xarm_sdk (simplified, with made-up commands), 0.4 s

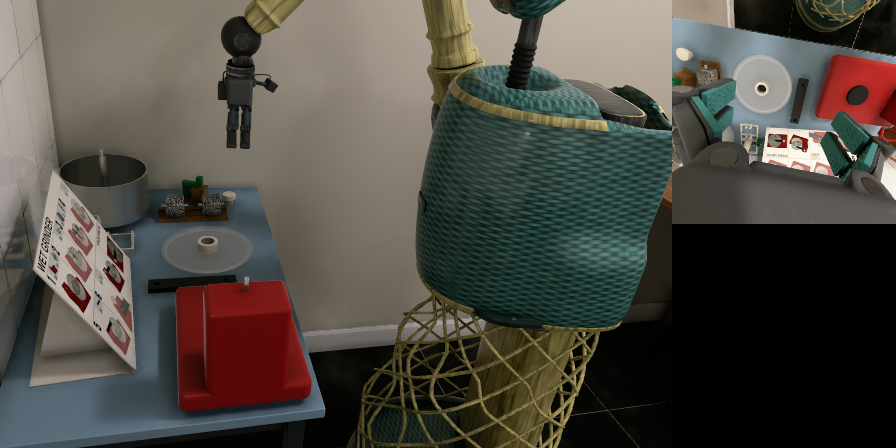R 606 -193 355, 0 0 -100, 0 100 0, 112. Base. Camera 563 1140 861, -14 -87 -47, -99 10 9
arm.set_servo_cartesian([605.5, -193.2, 354.6, 180.0, 0.0, -180.0])
arm.set_gripper_position(849)
base.move(0.0, 0.0, 0.0)

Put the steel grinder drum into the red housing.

arm.set_servo_cartesian([636.9, -215.5, 358.6, 179.9, 0.0, -176.2])
arm.set_gripper_position(743)
base.move(0.1, 0.0, 0.0)
